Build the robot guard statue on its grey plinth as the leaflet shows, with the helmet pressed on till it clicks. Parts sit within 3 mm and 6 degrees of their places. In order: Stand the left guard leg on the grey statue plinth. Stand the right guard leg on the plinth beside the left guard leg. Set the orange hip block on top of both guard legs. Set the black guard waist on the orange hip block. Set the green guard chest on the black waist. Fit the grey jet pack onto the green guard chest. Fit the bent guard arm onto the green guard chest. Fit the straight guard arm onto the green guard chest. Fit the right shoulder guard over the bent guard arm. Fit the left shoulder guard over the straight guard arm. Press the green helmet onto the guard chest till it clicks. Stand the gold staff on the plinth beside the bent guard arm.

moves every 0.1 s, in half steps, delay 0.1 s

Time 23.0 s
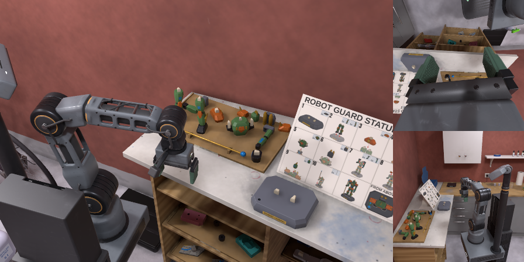C540 R475721466500600500406500533094e392673481

hold
R500496500
R500486500e500486500
R500472500e500470500
R500460500e500460500
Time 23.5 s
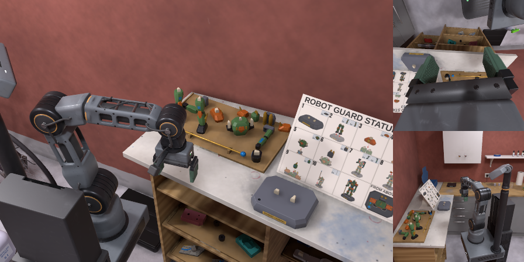C540 R475717466500600500406500533094e392670481

R500450500e500458500
R500450500e500458500
R500456500e500458500
R500458500e500458500
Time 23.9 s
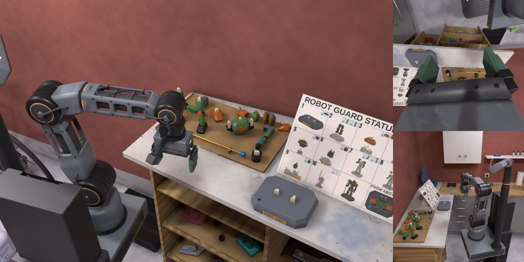C540 R475707465500600500406500534094e392661481

R500458500e500458500
R500460500e500460500
R500460500e500460500
R500460500e500460500
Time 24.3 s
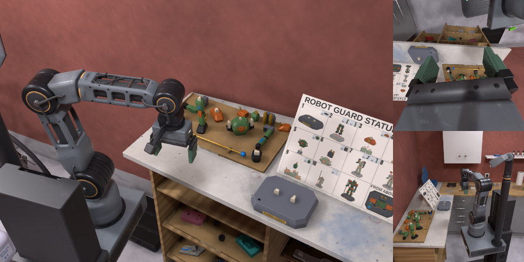C540 R475697465500600500406500534094e392652481

R500462500e500460500
R499464502e500460500
R499466502e500460500
R500474500e500462500
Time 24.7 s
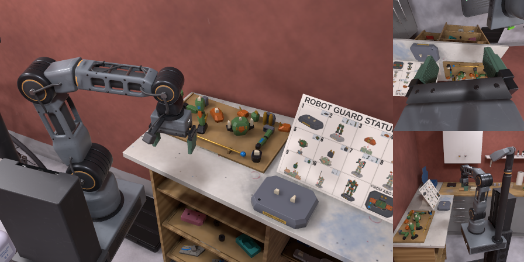C540 R475689466500600500406500534094e392643481

hold
hold
hold
hold
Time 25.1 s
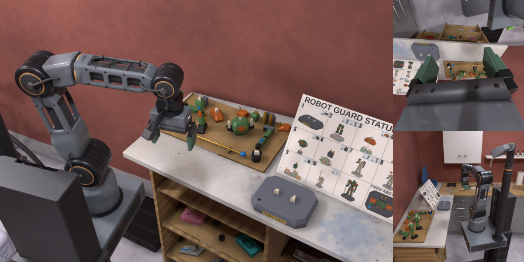C540 R475688466500600500406500534094e392641481

hold
hold
B499500495
B498500484
B496500470
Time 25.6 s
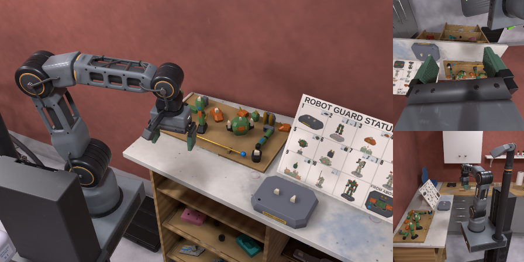C540 R474688464500600500406500535094e392641481

B494500459
B493500450
R501498498 B491500441
B490500433
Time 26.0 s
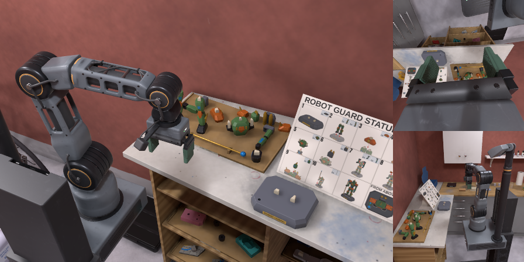C540 R473688451500600500412500548094e394641480

B489501427
B489501423
B488501422
B488501423
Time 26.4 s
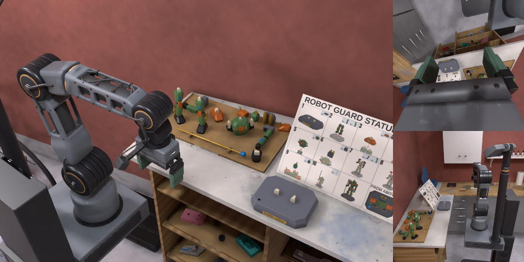C540 R466688431500600500426500567094e396641477

B489501427
B490501430
B490500437
B491500444
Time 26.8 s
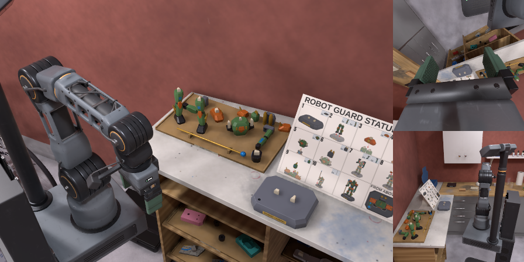C540 R455688414500600500442500581094e397641474

B493500454
B495500465
B497500477
B498500489
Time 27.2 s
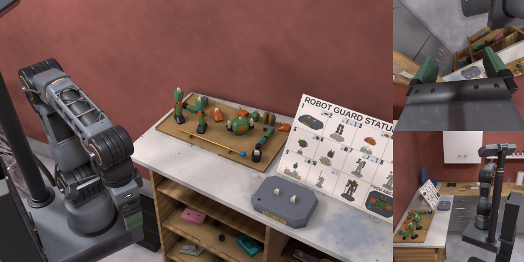C540 R448688407500600500451500587094e397641473

R501500502
hold
hold
hold
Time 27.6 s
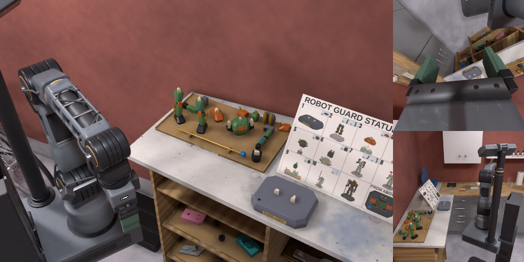C540 R448688406500600500452500588094e397641473

hold
B501500498
B505500487
B511500469
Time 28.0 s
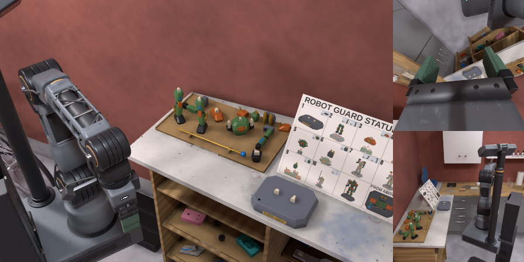C540 R448688406500600500453500588094e398641473

B518499452
R502500499 B522499441
B523499439
B522499443
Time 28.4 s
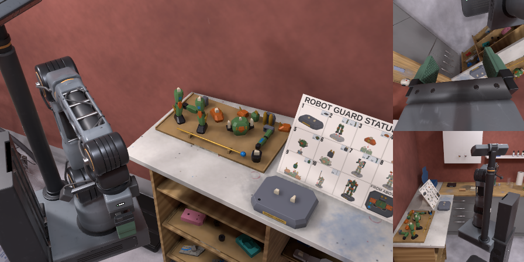C540 R448688401500600500468500595094e409641476

B519499451
B515500463
B506500485
R489498513 B502500504
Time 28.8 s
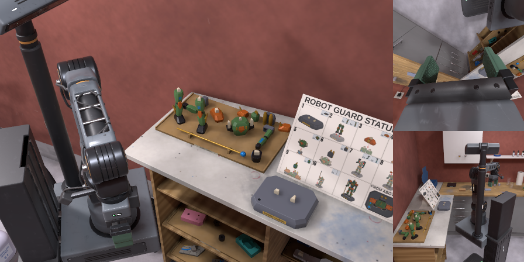C540 R448688398500600500478500598094e416641479

B505500518
B509500530
B512501540
B516501550
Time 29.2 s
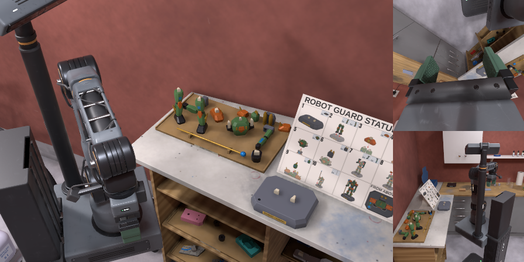C540 R455688401500600501470499596094e417642481

R504500516 B519501558
B522501565
B524502571
B525502574
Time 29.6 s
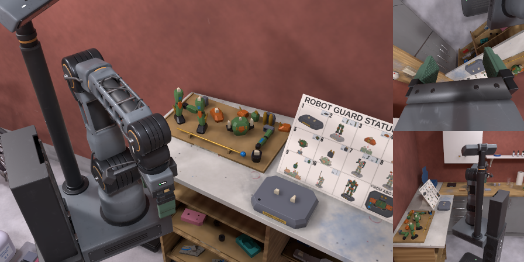C540 R475688415500600500452500588094e423641483

B525502576
R495496513 B526502576
B525502575
B524502571
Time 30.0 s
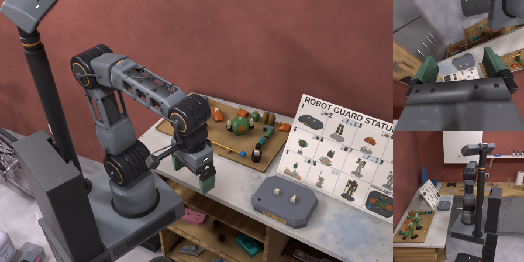C540 R493688436500600500433500574094e428641489

B522502565
B520502557
B516501548
B513501539
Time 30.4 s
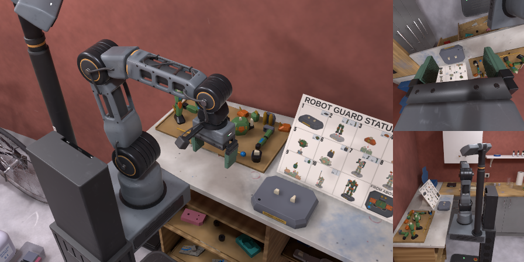C540 R504688455500600500421500561094e430641495

B510501529
R498500498 B506501518
hold
hold
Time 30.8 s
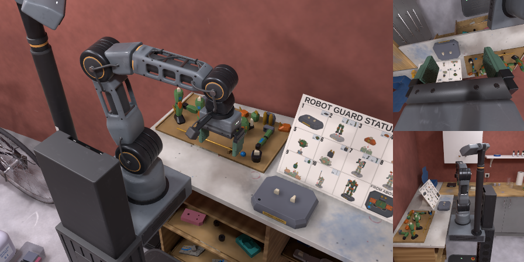C540 R506688461500600500418500557094e430641497

hold
hold
R500502510500496500500 B500500500
R498506520500492500500
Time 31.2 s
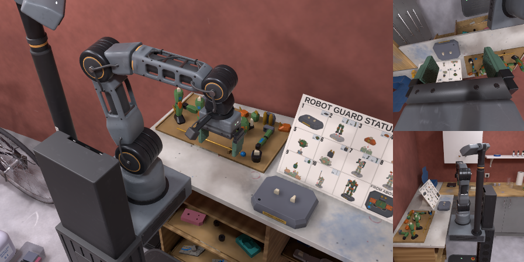C540 R506688462500600500417500556094e430641497

R496510540500490502500
R494514558501490504460
R490522578502488509460
R487526591502486511460
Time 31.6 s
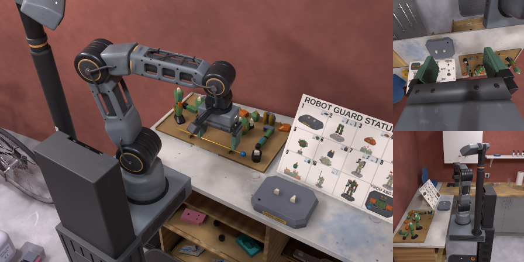C540 R505692474496600500413497549094e426642495

R486526597500484512500
R486528599498482512463
R486530599496480511500
R486528599496478511500
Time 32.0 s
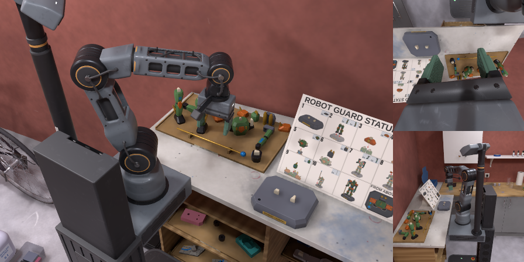C540 R502698495488599496408490537063e425642488

R486528597496476509500
R488530598494476507500
R490530598494476507500
R492528598495478505500
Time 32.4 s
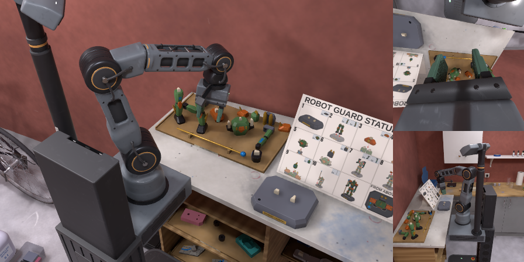C540 R499704516483598488403486520053e434640484

R492528598493480503500
R492530598493482503500
R494530599493484503500
R496530599491488502500
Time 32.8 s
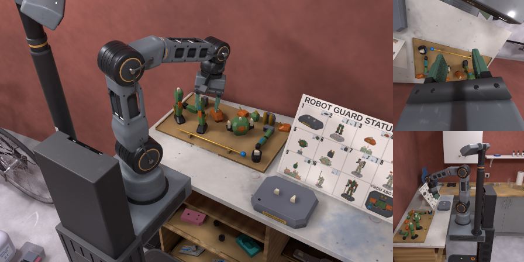C540 R498710537484597480401485507053e447639492

R494530599492492500500
R494530599492496500500
R494530597490502500500
R495532595486506497500
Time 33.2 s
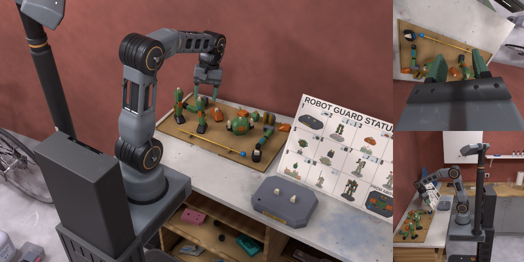C540 R497716558484594471401485506053e458642508

R492534596485510495500
R491534594483516492500
R492534590481520492500
R493536582480524490500
